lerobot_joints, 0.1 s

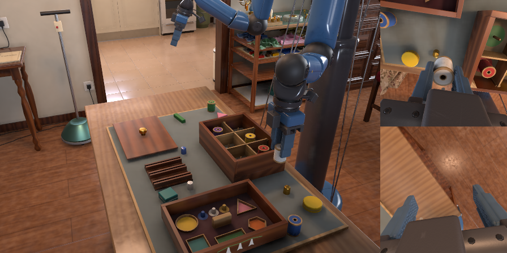R joints 18 2 121 0 -103 0, 471 -343 1022, 32 -11 -94, -31 -95 0, 94. L joints 47 5 103 0 -108 -40, 339 497 936, 0 1 -100, 13 -99 -1, 33. Torso joints 791. Base. Camera 726 1176 1436, -18 -85 -50, -98 21 -2
{"right_j1.pos": 17.9, "right_j2.pos": 1.7, "right_j3.pos": 120.6, "right_j4.pos": -0.1, "right_j5.pos": -102.6, "right_j6.pos": -0.2, "right_grip.pos": 100, "left_j1.pos": 47.3, "left_j2.pos": 4.7, "left_j3.pos": 103.2, "left_j4.pos": -0.2, "left_j5.pos": -107.5, "left_j6.pos": -40.1, "left_grip.pos": 35, "t1.pos": 791.5, "forward.pos": 0.0, "left.pos": 0.0, "turn_left.pos": 0.0}

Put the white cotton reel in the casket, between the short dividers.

{"right_j1.pos": 18.0, "right_j2.pos": 1.7, "right_j3.pos": 120.6, "right_j4.pos": -0.1, "right_j5.pos": -102.6, "right_j6.pos": -0.2, "right_grip.pos": 100, "left_j1.pos": 40.1, "left_j2.pos": 2.6, "left_j3.pos": 107.4, "left_j4.pos": 0.2, "left_j5.pos": -109.9, "left_j6.pos": -32.2, "left_grip.pos": 29, "t1.pos": 791.5, "forward.pos": 0.1, "left.pos": 0.0, "turn_left.pos": 0.0}
